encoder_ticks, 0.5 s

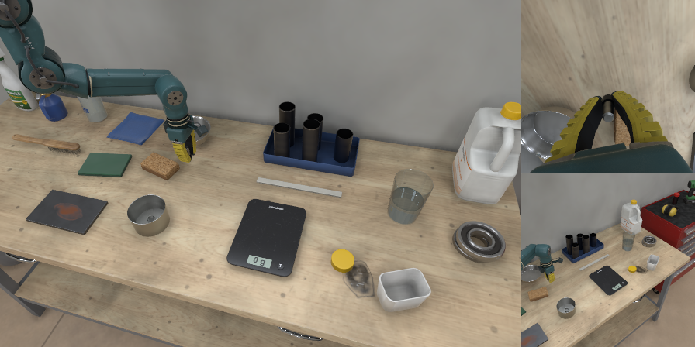R joints -44 -41 29 85 -1 -72 44, 162 69 60, 1 0 -100, 0 -100 0, 15. Torso joints 633. Base. Camera 645 -653 824, -23 66 -72, 96 28 -5
1549,1576,2373,3019,2042,1225,2550,15,633,0,0,2048

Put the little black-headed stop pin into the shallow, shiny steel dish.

1211,1624,2396,3002,2049,1172,2886,12,633,0,0,2048
